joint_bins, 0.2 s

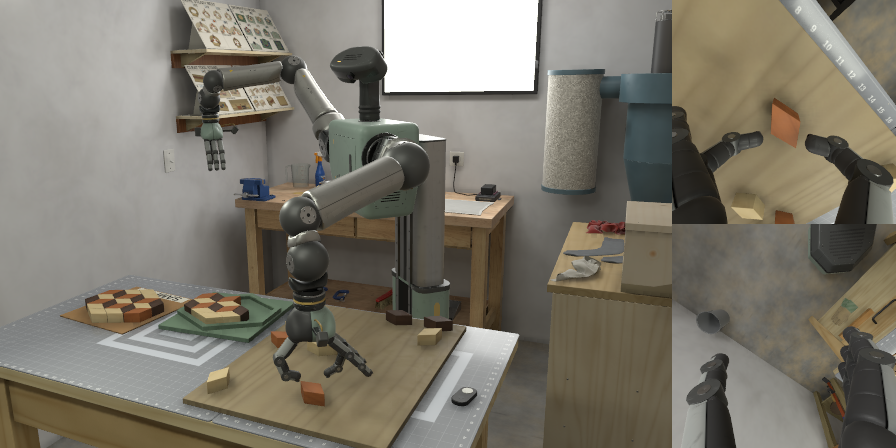R joints -11 137 2 93 -74 45 15, 445 -532 1274, 0 0 -100, 0 100 0, 126, tips 0 -75 145, 23 74 147, 0 74 147, -23 74 147. L joints 115 71 -135 62 -75 17 -107, 454 679 1017, -1 0 -100, 99 -12 -1, 43, tips 0 31 129, 23 -102 129, 0 -29 131, -23 -102 130. Torso joints 835. Base. Camera 749 1695 1570, -32 -92 -23, -94 33 -2

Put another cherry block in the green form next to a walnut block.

128 128 128 128 128 128 128 255 128 128 128 128 128 128 128 128 128 128 128 128 128 128 128 130 128 127 129 87 128 128 128 128 128 128 128 128 128 128 128 128 128 128 128 128
